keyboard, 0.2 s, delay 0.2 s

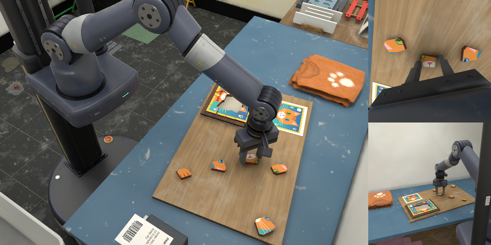R 201 764 539, 1 100 0, -94 0 -35, 47. Base. Camera 798, 0 75 66, 100 0 0

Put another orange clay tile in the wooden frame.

> x11
